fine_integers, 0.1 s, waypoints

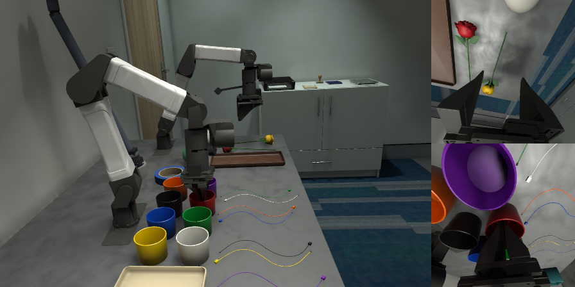R 265 -262 40, -1 -16 -99, 99 -10 0, 5. L 396 296 124, -2 -2 -100, 0 100 -2, 75. Camera 340 -1037 454, -4 95 -32, 100 2 -7
26483,-26181,4032,22447,20240,-1835,476,39636,29591,12370,20,-31254,371,7500

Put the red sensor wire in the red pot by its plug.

26488,-26139,3974,22445,20241,-1830,1477,39633,29591,12372,20,-31256,372,7500
